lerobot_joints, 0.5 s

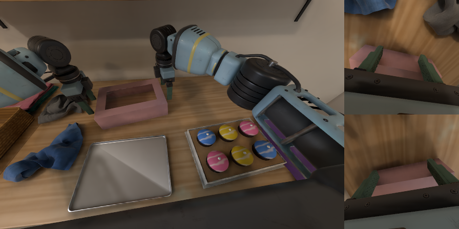R joints 119 3 -80 48 83 -96 -55, 644 -44 67, 1 1 -100, -99 -16 -1, 104. L joints 116 42 -78 83 86 -99 -40, 590 277 65, 0 -1 -100, 98 18 0, 76. Torso joints 370. Base. Head -8 50. Camera 204 -11 407, 64 -9 -77, -14 -99 0
{"right_j1.pos": 119.2, "right_j2.pos": 2.8, "right_j3.pos": -80.3, "right_j4.pos": 48.0, "right_j5.pos": 83.2, "right_j6.pos": -96.3, "right_j7.pos": -54.7, "right_grip.pos": 95, "left_j1.pos": 115.5, "left_j2.pos": 41.8, "left_j3.pos": -77.6, "left_j4.pos": 82.5, "left_j5.pos": 86.2, "left_j6.pos": -98.7, "left_j7.pos": -39.7, "left_grip.pos": 69, "t1.pos": 369.6, "forward.pos": 0.0, "left.pos": 0.0, "turn_left.pos": 0.0, "pan.pos": -8.0, "tilt.pos": 50.0}

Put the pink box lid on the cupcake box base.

{"right_j1.pos": 118.4, "right_j2.pos": 2.6, "right_j3.pos": -80.3, "right_j4.pos": 48.1, "right_j5.pos": 82.8, "right_j6.pos": -95.6, "right_j7.pos": -53.6, "right_grip.pos": 89, "left_j1.pos": 114.8, "left_j2.pos": 41.0, "left_j3.pos": -77.8, "left_j4.pos": 82.6, "left_j5.pos": 85.7, "left_j6.pos": -98.0, "left_j7.pos": -39.3, "left_grip.pos": 69, "t1.pos": 369.6, "forward.pos": 0.0, "left.pos": 0.1, "turn_left.pos": 0.0, "pan.pos": -8.1, "tilt.pos": 50.0}
